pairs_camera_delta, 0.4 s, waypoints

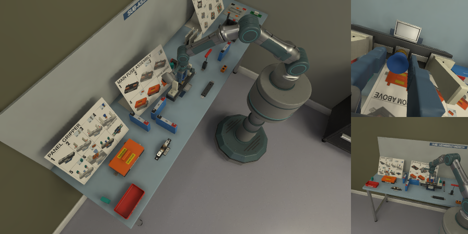R 31 -250 1505, -6 47 88, -53 73 -43, 50. Base. Camera 1334, 6 -47 -88

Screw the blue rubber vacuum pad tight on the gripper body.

position x=+21 y=+1 z=+0 rotation rx=+3.0 ry=-24.6 rz=-46.3 | base forward=+0 left=+0 turn_left=+0.0
